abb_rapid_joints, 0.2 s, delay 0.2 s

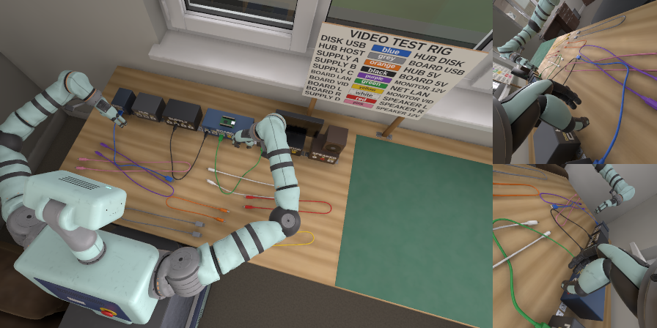R joints 83 72 -46 81 147 -96 -35, 606 -261 852, 6 0 -100, 0 100 0, 24, tips 13 22 104, 20 58 105, 6 57 105. L joints 89 73 -57 84 -85 98 76, 580 239 846, 5 -1 -100, 24 97 0, 26, tips 13 -20 104, 20 -58 105, 5 -59 105. Torso joints 91. Base. Camera 170 -403 1792, 36 11 -93, 26 -96 -1
T_ROB_R: MoveAbsJ [82.6,72.0,-46.3,81.0,146.7,-96.5,-34.8], vmax, fine, tool0;
T_ROB_R: g_MoveTo 23.6;
T_ROB_R: Set_thumb [13.1,21.5,104.0];
T_ROB_R: Set_index [19.9,58.1,105.0];
T_ROB_R: Set_middle [5.5,57.4,104.8];
T_ROB_L: MoveAbsJ [89.0,72.9,-57.4,84.0,-84.9,98.0,75.7], vmax, fine, tool0;
T_ROB_L: g_MoveTo 26.0;
T_ROB_L: Set_thumb [13.2,-19.9,104.3];
T_ROB_L: Set_index [19.7,-58.3,105.0];
T_ROB_L: Set_middle [5.2,-58.7,105.4];
Set_torso [90.7];
Set_base [0.0,0.0,0.0];

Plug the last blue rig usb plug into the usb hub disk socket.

T_ROB_R: g_MoveTo 23.8;
T_ROB_R: Set_thumb [13.0,21.3,104.0];
T_ROB_R: Set_index [20.0,58.1,105.3];
T_ROB_R: Set_middle [5.1,58.1,105.2];
T_ROB_L: MoveAbsJ [95.7,62.2,-63.6,90.7,-88.1,109.3,58.6], vmax, fine, tool0;
T_ROB_L: g_MoveTo 25.9;
T_ROB_L: Set_thumb [13.1,-20.0,104.3];
T_ROB_L: Set_index [19.7,-58.2,105.0];
T_ROB_L: Set_middle [5.2,-58.9,105.5];
Set_base [0.1,0.2,0.0];
